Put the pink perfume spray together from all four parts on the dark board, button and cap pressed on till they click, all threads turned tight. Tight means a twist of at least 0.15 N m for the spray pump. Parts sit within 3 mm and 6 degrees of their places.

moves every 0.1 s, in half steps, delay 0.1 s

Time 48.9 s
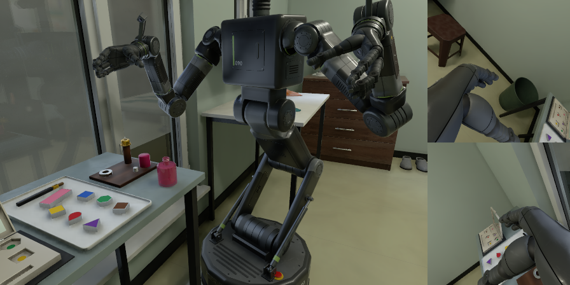C519 R436515460531535412406495466096t515488623i521606624m504606625r487607622l472604602e454563560 L560516391413544480465473590096t515512623i521394624m504394625r487393622l472396602e625554454

B496552500
B496545500
B497536500
B498526500
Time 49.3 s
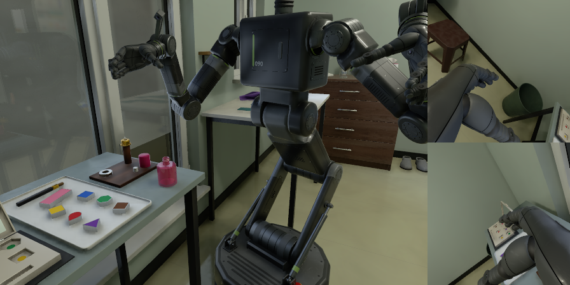C519 R451515446530536412406495466096t515488623i521606624m504606625r487607622l472604602e470563546 L576516377413544480466473590096t515512623i521394624m504394625r487393622l472396602e641554439

B499516500
hold
hold
hold
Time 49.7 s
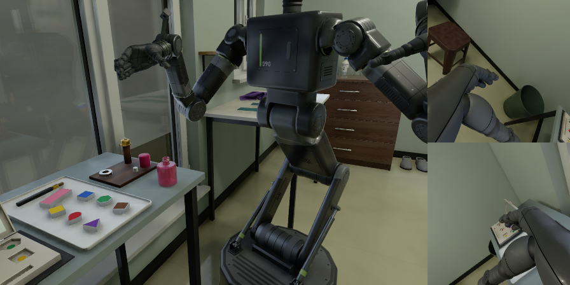C519 R455515443530535412406495466096t515488623i521606624m504606625r487607622l472604602e476563541 L580516374413544480466473590096t515512623i521394624m504394625r487393622l472396602e647554433

hold
hold
R502500499
R498508501e505510496 L498506501e489514495
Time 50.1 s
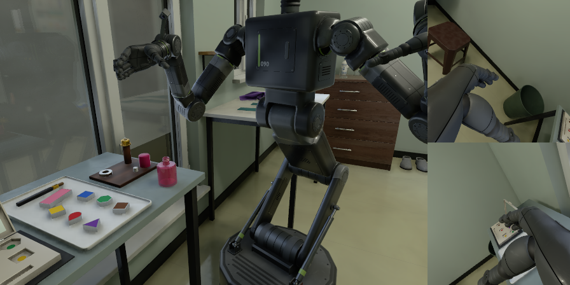C519 R455515443530535412406495466096t515488623i521606624m504606625r487607622l472604602e476563540 L580516374413544480465473590096t515512623i521394624m504394625r487393622l472396602e647554434

R495524504e509530488 L495520504e477536492
R496544501e513550481 L494540502e468558491
R496558498e514562482 L494554499e466570495
R499560498502500499500e514564485 L497558500e468572496
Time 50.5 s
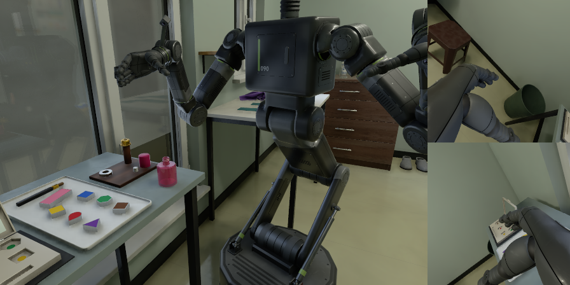C519 R455521443531535412406495466096t515488623i521606624m504606625r487607622l472604602e477568539 L579522374413544480466473590096t515512623i521394624m504394625r487393622l472396602e643560433

R498554501e509560486 L498554501e472566496
R497546502e505558484 L498546501e476560491
R497540502e501556482 L500540503e477554485
R500528503498500501500e495548474 L500528503e479546475
